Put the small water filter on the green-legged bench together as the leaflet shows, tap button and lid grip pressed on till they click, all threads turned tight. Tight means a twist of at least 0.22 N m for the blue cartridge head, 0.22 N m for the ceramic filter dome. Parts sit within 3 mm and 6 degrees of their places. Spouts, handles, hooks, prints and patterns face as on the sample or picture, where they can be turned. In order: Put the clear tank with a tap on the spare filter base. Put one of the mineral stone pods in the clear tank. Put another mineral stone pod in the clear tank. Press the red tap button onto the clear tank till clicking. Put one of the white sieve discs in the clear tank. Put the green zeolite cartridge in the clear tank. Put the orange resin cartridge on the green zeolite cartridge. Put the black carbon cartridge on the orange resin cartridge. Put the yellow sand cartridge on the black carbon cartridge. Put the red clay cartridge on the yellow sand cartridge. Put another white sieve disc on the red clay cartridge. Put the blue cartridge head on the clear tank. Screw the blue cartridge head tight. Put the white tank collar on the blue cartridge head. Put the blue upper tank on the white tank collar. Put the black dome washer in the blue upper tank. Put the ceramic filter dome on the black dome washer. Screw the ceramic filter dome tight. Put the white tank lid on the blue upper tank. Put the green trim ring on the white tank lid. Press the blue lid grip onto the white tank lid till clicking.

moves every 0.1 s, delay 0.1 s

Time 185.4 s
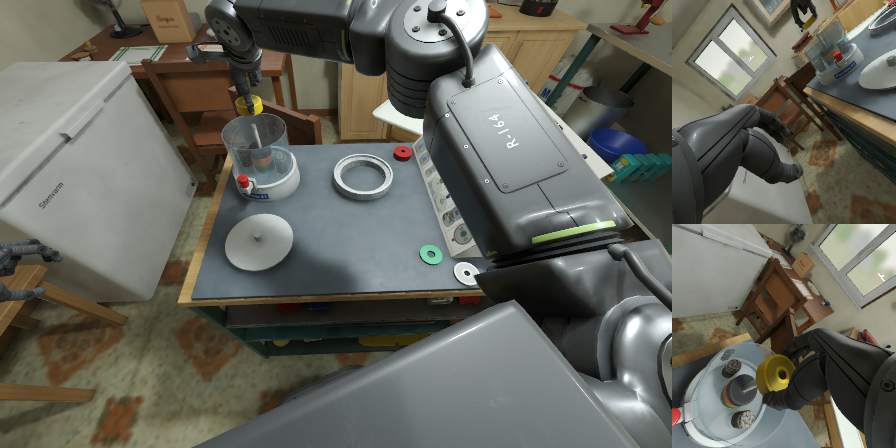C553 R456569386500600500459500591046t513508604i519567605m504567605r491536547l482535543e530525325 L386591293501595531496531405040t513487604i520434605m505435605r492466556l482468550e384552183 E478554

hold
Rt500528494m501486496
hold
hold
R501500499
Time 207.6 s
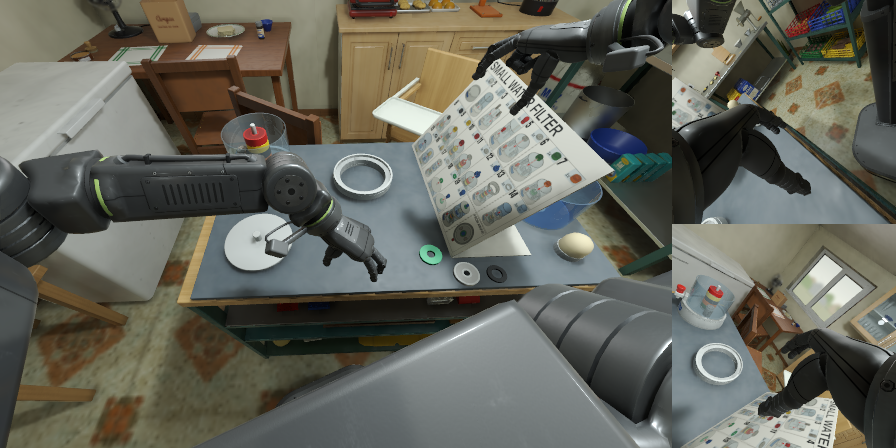C553 R571547353482595525444469577071t513497605i520581605m505582605r491534556l482532550e625557274 L511600300500600500404500527076t512505605i520416605m505416605r492466556l482468550e420543285 E478554

B504469464
B505458451
B505451443
B505449440
B505450441
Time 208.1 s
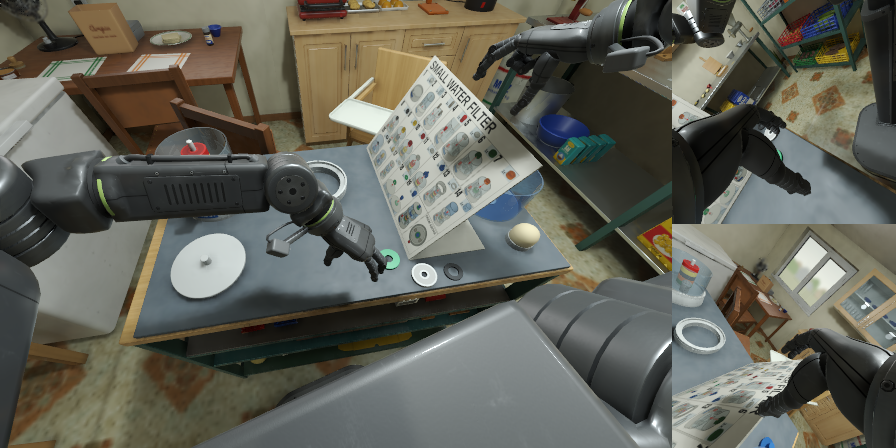C554 R571548353482595525444469577071t513497605i520581605m505582605r491534556l482532550e629557272 L511600299500600499404500527076t512505605i520416605m505416605r492466556l482468550e424543288 E478554

B504454446
B503462455
B503473468
B502485482
hold
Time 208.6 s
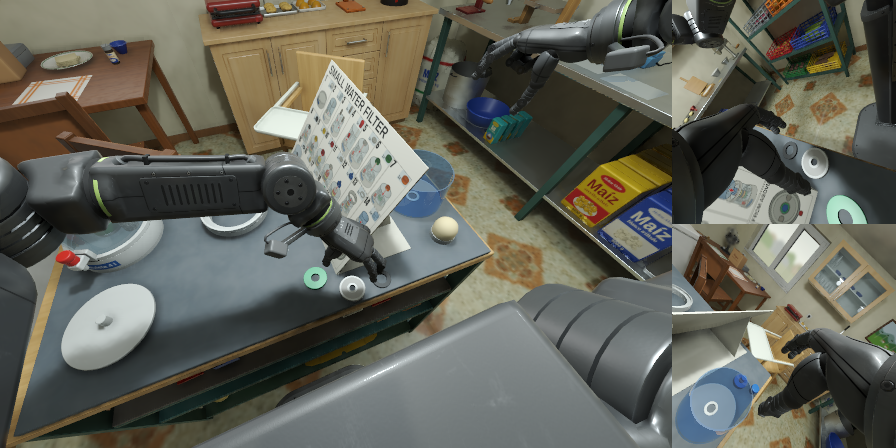C554 R570548353481595525445469577071t513497605i520581605m505582605r491534556l482532550e623557274 L510600299499600499404500527076t512505605i520416605m505416605r492466556l482468550e418543284 E478554

hold
hold
hold
hold
hold
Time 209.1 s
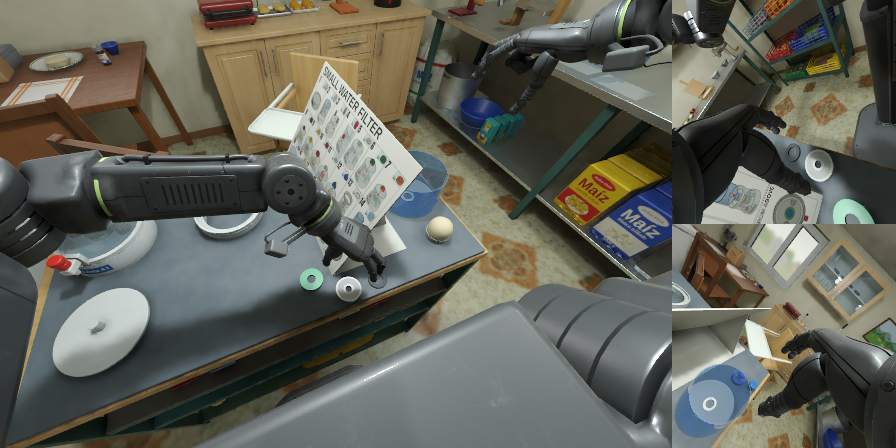C553 R571547353482595525444469577071t513497605i520581605m505582605r491534556l482532550e625557275 L511600300500600500404500527076t512505605i520416605m505416605r492466556l482468550e421543285 E478554

hold
hold
hold
hold
hold
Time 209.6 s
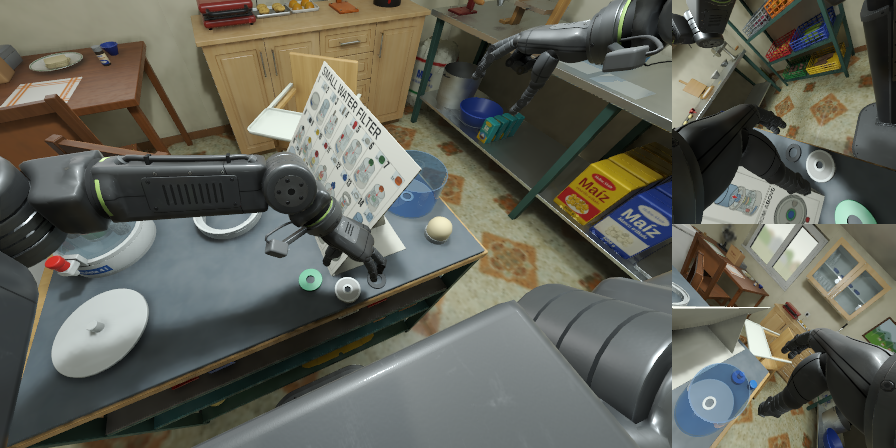C553 R571547353482595525444469577071t513497605i520581605m505582605r491534556l482532550e625557274 L511600300500600500404500527076t512505605i520416605m505416605r492466556l482468550e420543285 E478554

L500513498
L499525498
L499533498500501500500
L499531498501501500500
L500521498
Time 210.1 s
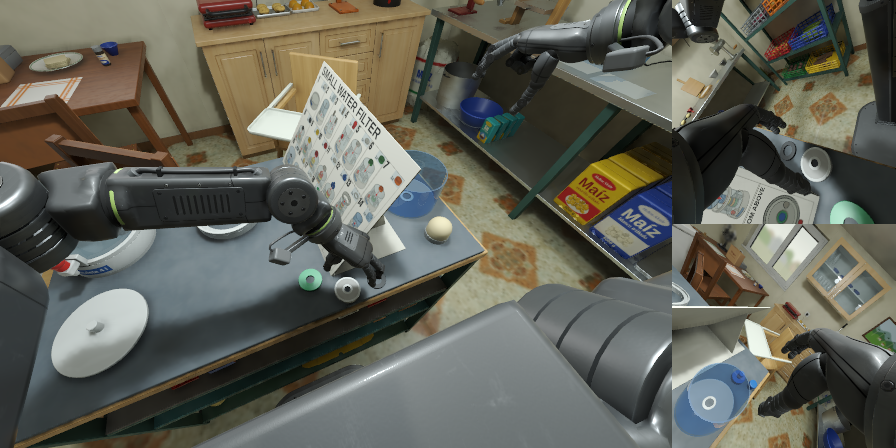C553 R571547353482595525444469577071t513497605i520581605m505582605r491534556l482532550e625557274 L511607300500600499404500527076t512505605i520416605m505416605r492466556l482468550e421548285 E478554

hold
hold
hold
hold
E508497
E530489
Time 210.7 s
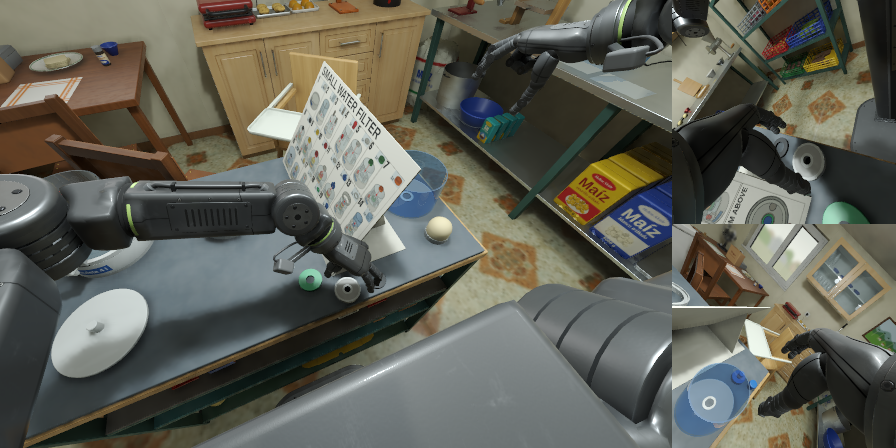C553 R571548353482595525445469577071t513497605i520581605m505582605r491534556l482532550e625557274 L511612299500600500404500528076t512505605i520416605m505416605r492466556l482468550e421551286 E478554

E563478
E596466
E620458
E630454
E625455
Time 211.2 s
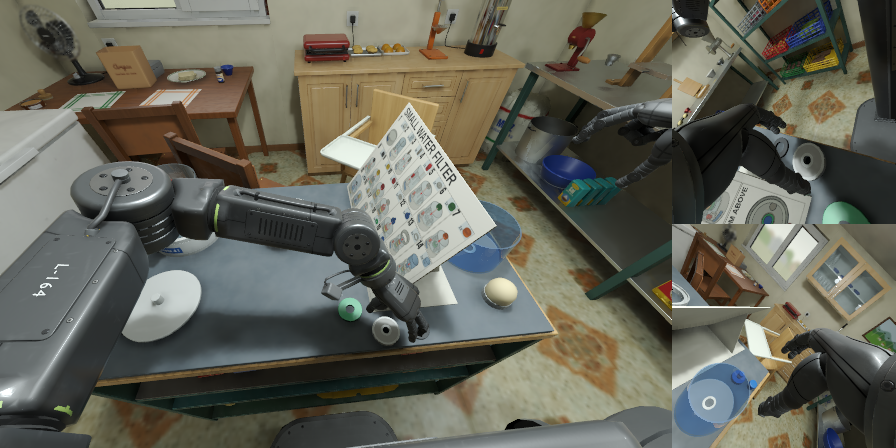C546 R610550320492595530475469592071t513497605i520581605m505582605r491534556l482532550e632559227 L534615291500600500420500560076t512505605i520416605m505416605r492466556l482468550e445554309 E499546

E606462
E573474
hold
hold
hold
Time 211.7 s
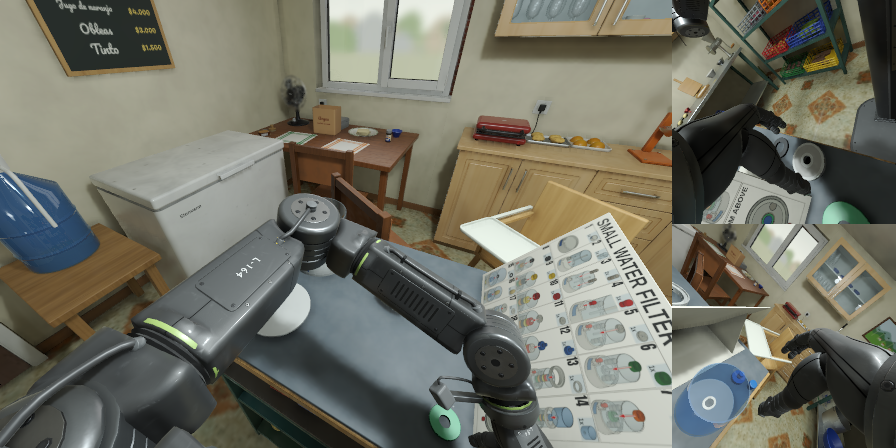C535 R641554253508595530524469592071t513497605i520581605m505582605r491534556l482532550e614563161 L561619265500600500461500592076t512505605i520416605m505416605r492466556l482468550e493558325 E529536

hold
hold
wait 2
L498507500t500495500i500505500m500505500e502501499
L498516500
L498523501i500504500m500505500
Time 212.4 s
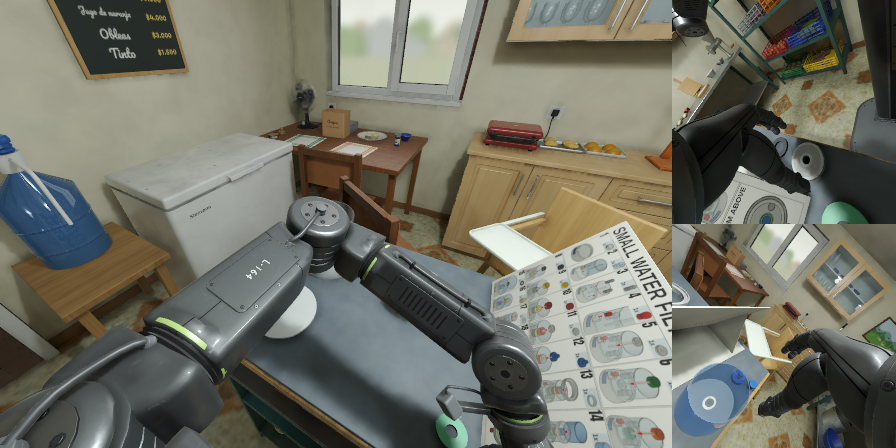C535 R642554250508595530526469591071t513497605i520581605m505582605r491534556l482532550e613563159 L562620264500600500462500593070t513502605i520419606m505419605r492466556l482468550e495558326 E530535

L498526501t500496500i500504500m500505500
L497524500t500496500i500504500m500505500
L497520500t500496500i500504500m500505500
L498512500t500496500i500504500m500505500
Lt500496500i500504500m500505500
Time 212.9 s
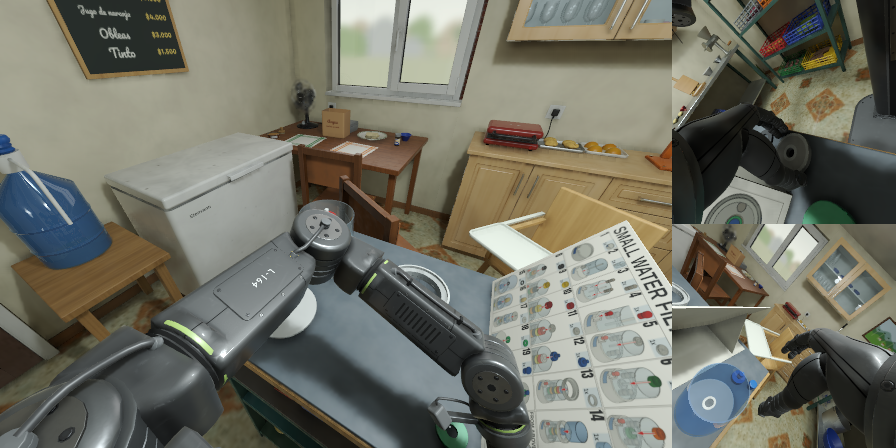C535 R642554250508595530526469591071t513497605i520581605m505582605r491534556l482532550e613563159 L561630264500600500462500593058t513496605i520425606m505426605r492466556l482468550e496563325 E530535

L499501499t500496500i500504500m500505500
L499500500500500500500t500496500i500504500m500505500
L499500500t500496500i500504500m500505500
Lt500501500i500505500m500505500
Lt500498500i500501500m500502500
Lt501490499i500503499m500505499r500500498l500499499
